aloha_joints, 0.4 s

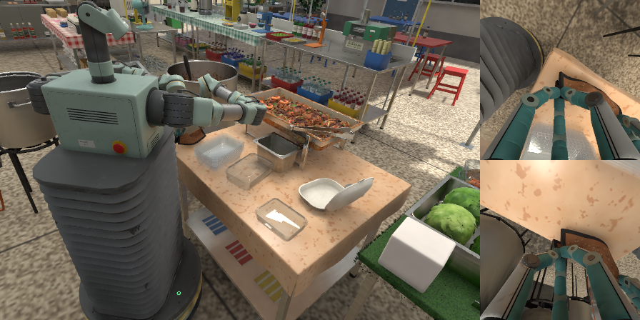R joints 67 42 -68 108 -143 108 71, 507 -179 784, 15 15 -98, -71 70 0, 0, tips 0 -4 147, 8 2 146, -10 6 147. L joints 86 0 -95 98 -130 106 80, 409 -82 784, 3 3 -100, 96 27 4, 1, tips 0 9 146, 6 -4 147, -8 -6 146. Torso joints 252. Camera -740 -488 1449, 82 7 -56, 12 -99 5
[1.496, 0.008, -1.661, 1.707, -2.274, 1.852, 1.391, 0.01, 0.000, 0.009, 0.146, 0.006, -0.004, 0.147, -0.008, -0.006, 0.146, 1.170, 0.732, -1.190, 1.887, -2.490, 1.886, 1.244, 0.00, 0.000, -0.004, 0.147, 0.008, 0.002, 0.146, -0.010, 0.006, 0.147, 0.252]

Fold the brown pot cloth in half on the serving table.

[1.532, 0.117, -1.681, 1.718, -2.260, 1.837, 1.300, 0.17, 0.000, -0.013, 0.133, -0.021, 0.013, 0.124, 0.019, 0.011, 0.125, 1.120, 0.655, -1.115, 1.824, -2.513, 1.755, 1.281, 0.17, 0.000, 0.019, 0.132, -0.018, -0.011, 0.126, 0.018, -0.010, 0.126, 0.252]
